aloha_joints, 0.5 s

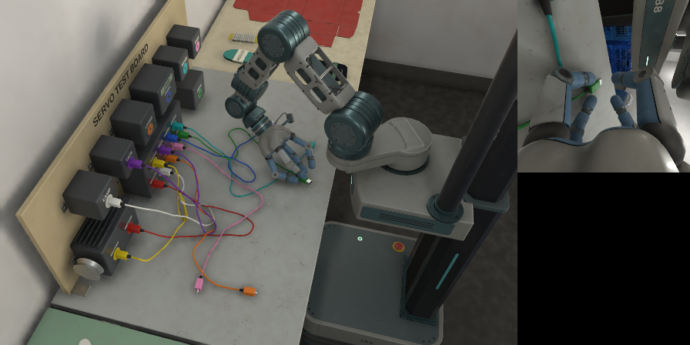R joints -30 51 46 116 -9 75 -125, 317 63 857, -78 33 -53, -6 80 60, 44, tips 0 -32 157, 31 0 157, 0 31 157, -31 0 157. Torso joints 589. Base. Camera 223 992 1932, 15 -63 -76, -97 -24 1
[-0.532, 0.894, 0.802, 2.030, -0.149, 1.316, -2.187, 0.27, 0.000, -0.032, 0.157, 0.031, 0.000, 0.157, 0.000, 0.031, 0.157, -0.031, 0.000, 0.157, 0.589, 0.000, 0.000, 0.000]

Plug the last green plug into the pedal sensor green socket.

[-0.527, 0.882, 0.833, 2.016, -0.144, 1.299, -2.191, 0.19, 0.000, -0.024, 0.156, 0.023, 0.000, 0.155, 0.000, 0.022, 0.155, -0.023, 0.000, 0.155, 0.589, 0.000, 0.000, 0.000]
